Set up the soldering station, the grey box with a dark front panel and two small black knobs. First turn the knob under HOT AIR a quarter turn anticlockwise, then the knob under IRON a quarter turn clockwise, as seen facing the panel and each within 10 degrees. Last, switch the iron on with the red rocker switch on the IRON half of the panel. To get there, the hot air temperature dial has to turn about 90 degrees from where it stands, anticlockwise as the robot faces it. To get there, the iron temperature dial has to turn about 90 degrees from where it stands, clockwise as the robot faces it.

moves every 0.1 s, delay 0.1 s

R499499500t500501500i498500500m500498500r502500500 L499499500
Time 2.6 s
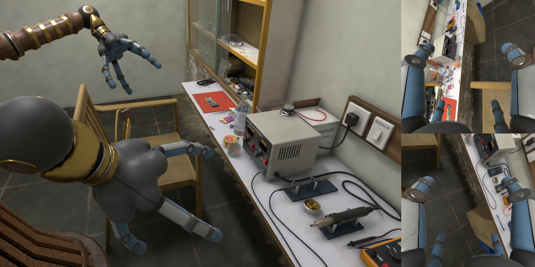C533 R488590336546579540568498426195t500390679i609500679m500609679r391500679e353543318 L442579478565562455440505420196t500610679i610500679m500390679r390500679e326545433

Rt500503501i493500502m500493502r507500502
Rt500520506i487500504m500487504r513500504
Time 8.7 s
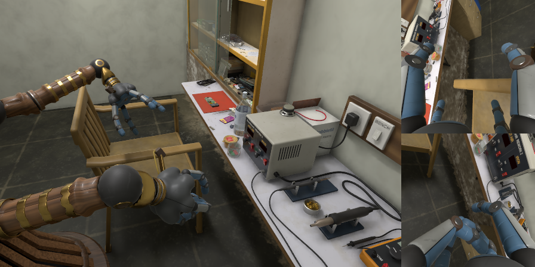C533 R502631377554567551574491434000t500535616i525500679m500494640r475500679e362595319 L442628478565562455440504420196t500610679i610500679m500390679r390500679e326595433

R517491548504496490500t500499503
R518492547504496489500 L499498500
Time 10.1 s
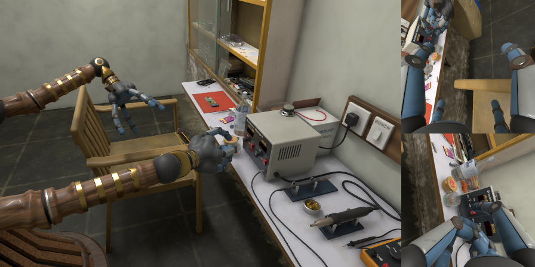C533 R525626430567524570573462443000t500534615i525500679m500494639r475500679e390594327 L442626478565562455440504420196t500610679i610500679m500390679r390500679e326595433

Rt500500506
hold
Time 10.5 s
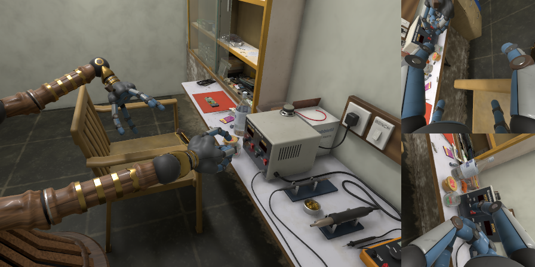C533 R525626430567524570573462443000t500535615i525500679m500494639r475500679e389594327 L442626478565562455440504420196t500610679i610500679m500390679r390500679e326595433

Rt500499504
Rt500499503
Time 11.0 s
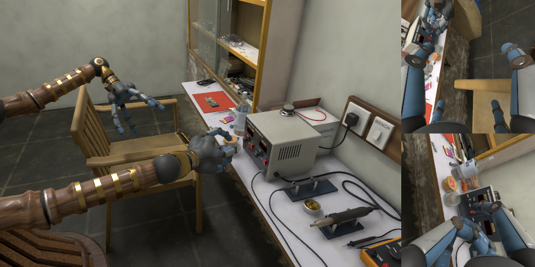C533 R526626430568524570573462443000t500535615i525500679m500493639r475500679e389594327 L442626478565562455440504420196t500610679i610500679m500390679r390500679e326595433

R526507526t500500506
R526508527t500500507
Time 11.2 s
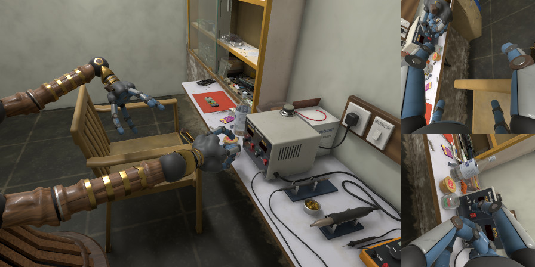C533 R531627435567523570573462443000t500534615i525500679m500493639r475500679e394593329 L441626478565562455440505420196t500610679i610500679m500390679r390500679e326595433

R521507523
R515505517499499500500
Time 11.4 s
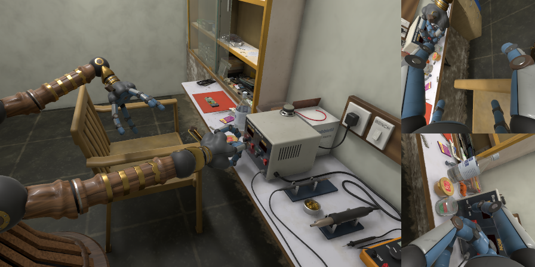C533 R536629441567524570573462443000t500535616i525500679m500494640r475500679e403590332 L442626478565562455440504420196t500610679i610500679m500390679r390500679e326595433

R510503509t500499504
R504501503t500498503 L499499499
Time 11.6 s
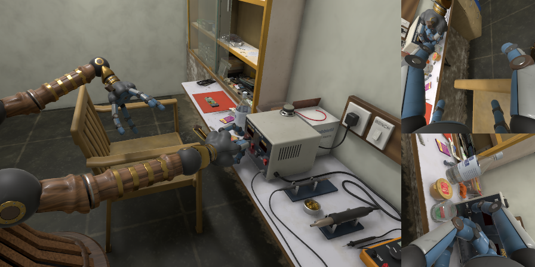C533 R540630444566524571573461444000t500535616i525500679m500494640r475500679e409588335 L442626478565562455440504420196t500610679i610500679m500390679r390500679e326595433

hold
Rt500499504
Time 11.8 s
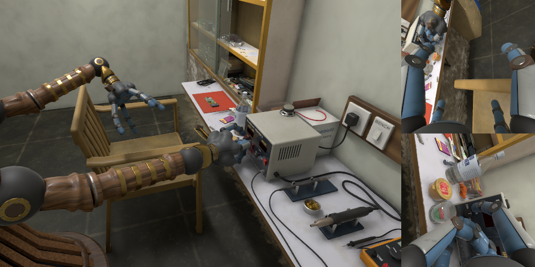C533 R540631445566524571573461444000t500534615i525500679m500493639r475500679e411587336 L442626478565562455440504420196t500610679i610500679m500390679r390500679e326595433

Rt500500505
Rt500500506
Rt500500507
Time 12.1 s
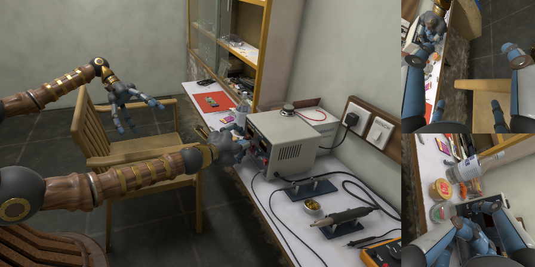C533 R540631445566524571574461444000t500535615i525500679m500493639r475500679e411587336 L442626478565562455440504420196t500610679i610500679m500390679r390500679e326595433

R499498500
hold
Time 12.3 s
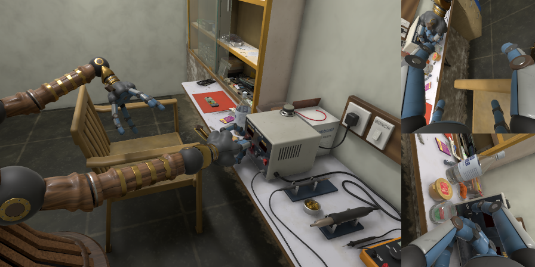C533 R540631445566524571574461445000t500535615i525500679m500493639r475500679e412587336 L442626478565562455440504420196t500610679i610500679m500390679r390500679e326595433

R499498500t500499504
Rt500498503
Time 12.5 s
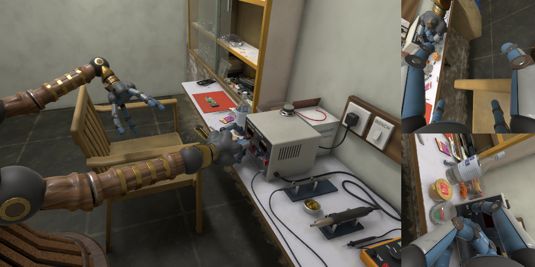C533 R540631445566524571574461444000t500535616i525500679m500494640r475500679e411587336 L442626478565562455440504420196t500610679i610500679m500390679r390500679e326595433

hold
Rt500499505i495500500r505500500
hold
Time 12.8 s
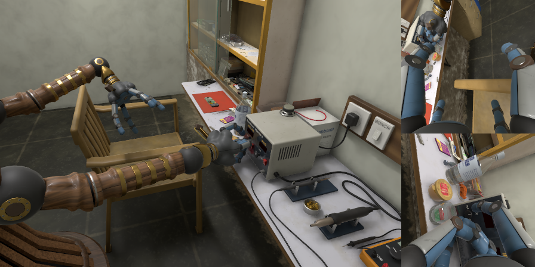C533 R540631445566524571574461444000t500534615i525500679m500493639r475500679e412587336 L442626478565562455440504420196t500610679i610500679m500390679r390500679e326595433

Rt500500506i495500500r505500500
Rt500500507i495500500r505500500
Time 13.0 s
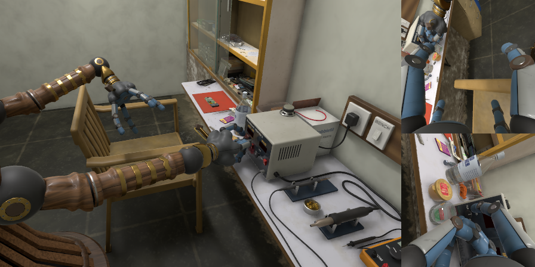C533 R540631445566524571574461444000t500535615i522500679m500493639r478500679e412587336 L442626478565562455440504420196t500610679i610500679m500390679r390500679e326595433

Ri495500500r505500500
Ri494500499r505500499
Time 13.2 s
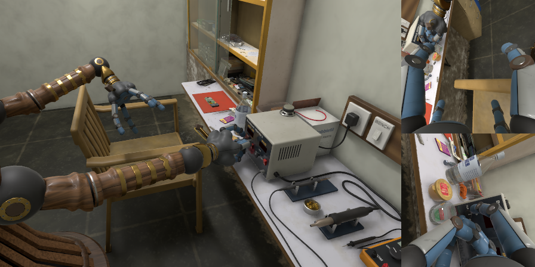C533 R540631445566524571574461444000t500535615i520500679m500493639r480500679e412587336 L442626478565562455440504420196t500610679i610500679m500390679r390500679e326595433

Rt500498504i493500498r505500500
Ri493500498
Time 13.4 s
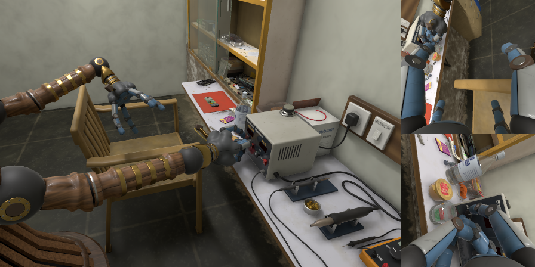C533 R540631445566524571574461444000t500535616i517500680m500494640r482500680e411587336 L442626478565562455440504420196t500610679i610500679m500390679r390500679e326595433

Ri492500497r507500499
Rr508500497
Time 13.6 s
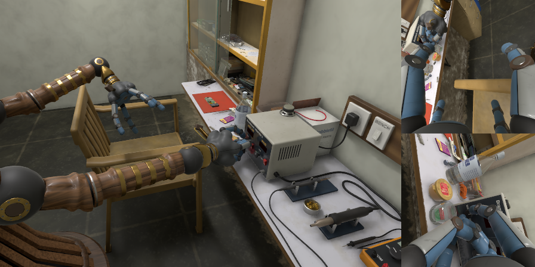C533 R540631445566524571574461444000t500535615i516500680m500494640r482500681e411587336 L442626478565562455440504420196t500610679i610500679m500390679r390500679e326595433

Rt500500505i492500496
Rt500500506
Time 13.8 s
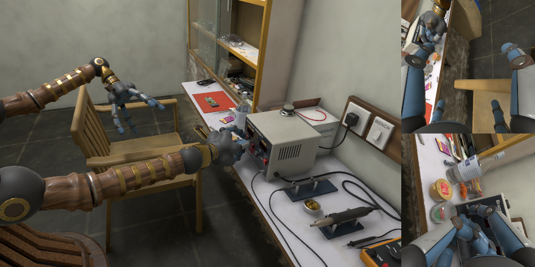C533 R540631445566524571574461444000t500534615i516500680m500493639r483500682e411587336 L442626478565562455440504420196t500610679i610500679m500390679r390500679e326595433

Rt500500507
hold
R500498501497500499500
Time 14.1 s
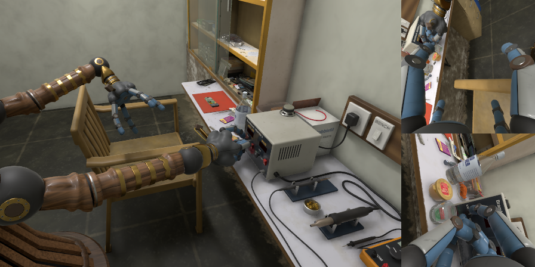C533 R540631445566524571574461444000t500535615i516500680m500493639r483499681e411587336 L442626478565562455440504420196t500610679i610500679m500390679r390500679e326595433

R500497501494500498500
R500497502492500497500
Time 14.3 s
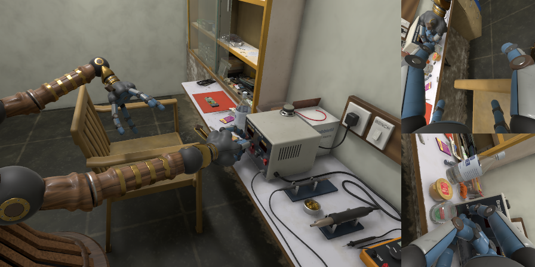C533 R540631445566525570573460445000t500535616i516500680m500494640r483499681e411587336 L442626478565562455440504420196t500610679i610500679m500390679r390500679e326595433

R500498501491500497500e494500514
R500497501489500497500
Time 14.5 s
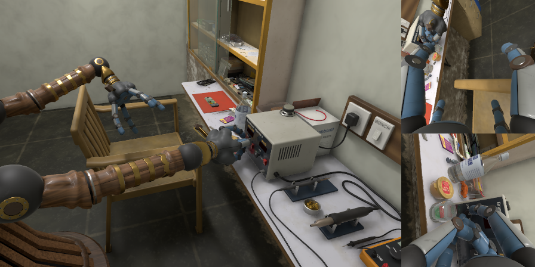C533 R540630445567528569572455448000t500535616i516500680m500494640r483499682e410587338 L442626478565562455440504420196t500610679i610500679m500390679r390500679e326595433

R499498502486500496500
R499498502483500495500
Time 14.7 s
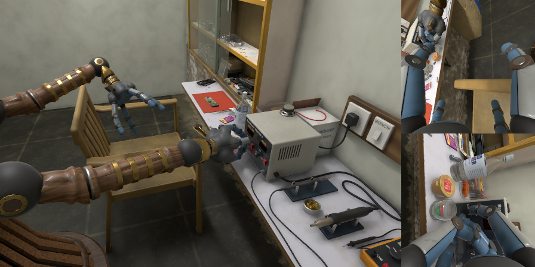C533 R540630445567531567572451451000t500535615i516500680m500494640r483498682e408587340 L442626478565562455440504420196t500610679i610500679m500390679r390500679e326595433

R499498502482500494500
R500498502481501494500
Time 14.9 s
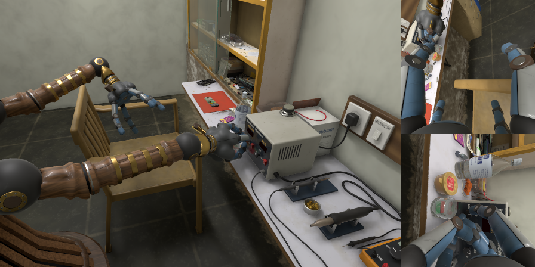C533 R540630445568536564570443457000t500536615i515501680m500494639r482499682e406587343 L442626478565562455440504420196t500610679i610500679m500390679r390500679e326595433

R500498502481501495500
R500498502481501495500
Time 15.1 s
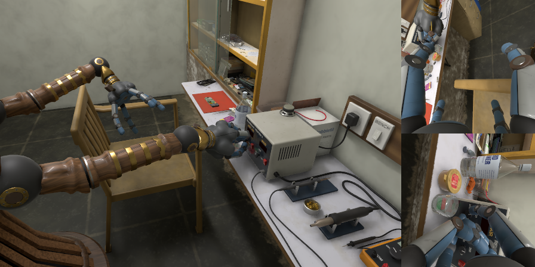C533 R540630445570541558567434465000t500535615i515501680m500494639r483499682e405587346 L442626478565562455440504420196t500610679i610500679m500390679r390500679e326595433

R500498502481500494500
R500498502481500494500
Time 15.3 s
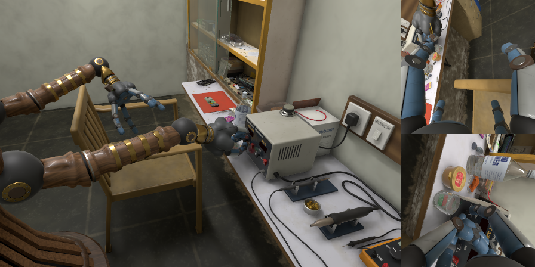C533 R540630445573547550563426478000t500535616i515501680m500494640r482499682e405586348 L442626478565562455440504420196t500610679i610500679m500390679r390500679e326595433

R500499502481501494500
R499499502481501495500
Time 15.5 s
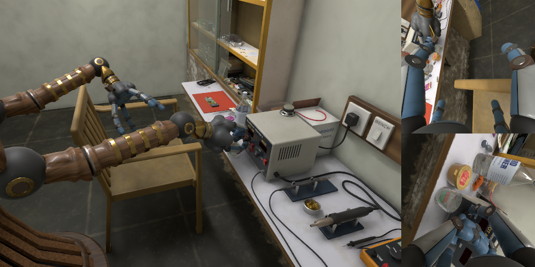C533 R540630446575550543560421489000t500535615i515501680m500494640r482498682e405586351 L442626478565562455440504420196t500610679i610500679m500390679r390500679e326595433

R499499502481500495500
R500499502481500494500
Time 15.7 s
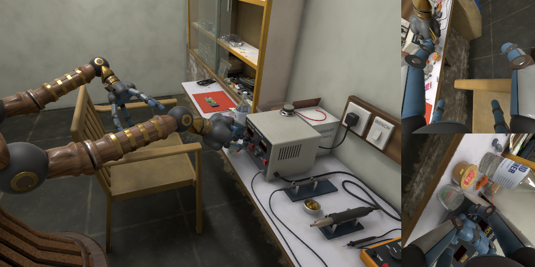C533 R540630446577553535556417500000t500536615i515501680m500494639r482498682e406584353 L442626478565562455440504420196t500610679i610500679m500390679r390500679e326595433

R500499502481500494500
R499499502481500495500
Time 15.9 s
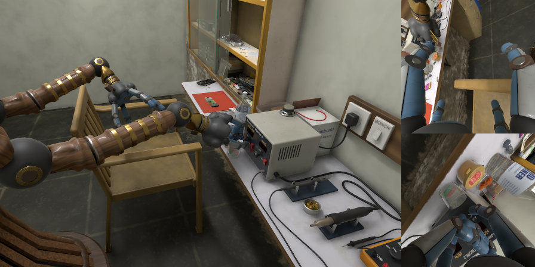C533 R540630446580554528552416512000t500535615i515501680m500494639r482498682e407583356 L442626478565562455440504420196t500610679i610500679m500390679r390500679e326595433

R499500502481501495500
R500500502481501494500
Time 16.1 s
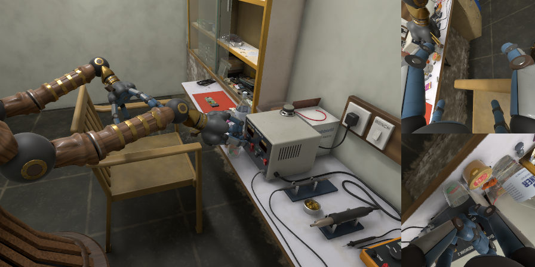C533 R540630446582554521549416524000t500535616i515501680m500494640r482498682e408582359 L442626478565562455440504420196t500610679i610500679m500390679r390500679e326595433

R499500501482500494500
R499500501482500494500
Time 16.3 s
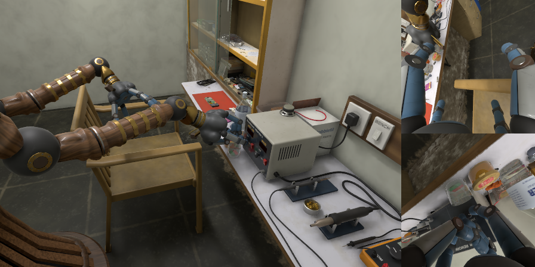C533 R540630446584552512545418536000t500535615i515501680m500494640r482498682e409580362 L442626478565562455440504420196t500610679i610500679m500390679r390500679e326595433

R500500501481500495500
R500500501485500496500
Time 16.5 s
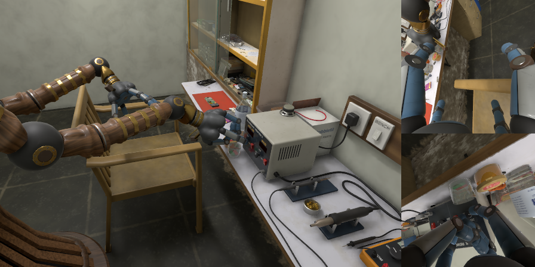C533 R539630446586550508542421544000t500535615i515501680m500494640r482498682e410578365 L442626478565562455440504420196t500610679i610500679m500390679r390500679e326595433

R500499500492500498500
hold
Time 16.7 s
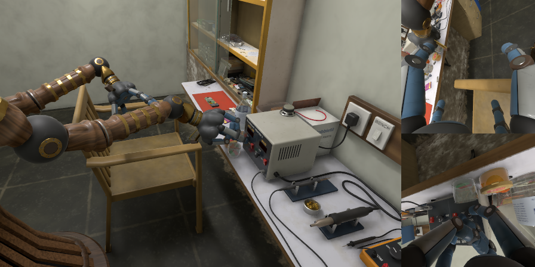C533 R539630447588548501539426555000t500536615i515500680m500494639r482498682e412576368 L442626478565562455440504420196t500610679i610500679m500390679r390500679e326595433

hold
hold
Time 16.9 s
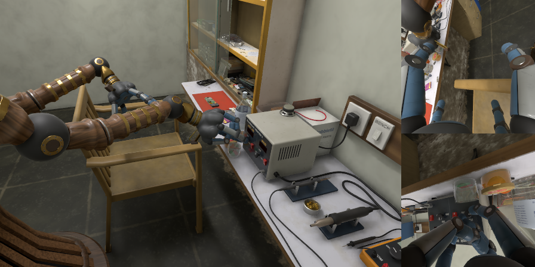C533 R539630447589547499539428558000t500535615i515500680m500494640r483498682e412576368 L442626478565562455440504420196t500610679i610500679m500390679r390500679e326595433

Rt500498504i505500501r496500501
Rr495500501
